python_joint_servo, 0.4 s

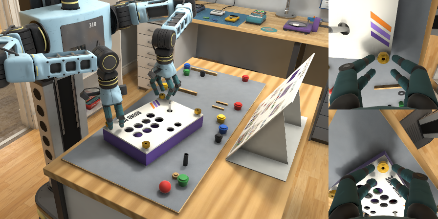R joints 101 49 -99 122 -86 81 106, 403 -130 86, 5 7 -100, -83 56 0, 35, tips 18 -25 131, 19 26 131, -19 25 131, -19 -25 131. L joints 106 43 -105 118 -83 85 -105, 401 141 84, 0 8 -100, -100 -4 0, 35, tips 19 26 131, 19 -25 131, -19 -25 131, -19 25 131. Torso joints 658. Base. Camera 1082 -743 679, -52 68 -52, 78 63 3
right.servo_j([1.758, 0.857, -1.733, 2.126, -1.505, 1.408, 1.848])
right.gripper.move(0.035)
right.move_thumb(0.018, -0.025, 0.131)
right.move_index(0.019, 0.026, 0.131)
right.move_middle(-0.019, 0.025, 0.131)
right.move_ring(-0.019, -0.025, 0.131)
left.servo_j([1.841, 0.750, -1.828, 2.059, -1.452, 1.492, -1.828])
left.gripper.move(0.035)
left.move_thumb(0.019, 0.026, 0.131)
left.move_index(0.019, -0.025, 0.131)
left.move_middle(-0.019, -0.025, 0.131)
left.move_ring(-0.019, 0.025, 0.131)
torso.move(0.658)
base.move(0.000, 0.000, 0.000)

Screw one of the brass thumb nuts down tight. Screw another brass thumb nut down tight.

right.servo_j([1.725, 0.860, -1.700, 2.123, -1.436, 1.447, 0.788])
right.move_ring(-0.019, -0.024, 0.131)
left.servo_j([1.865, 0.747, -1.854, 2.058, -1.360, 1.455, -0.802])
left.move_index(0.019, -0.026, 0.131)
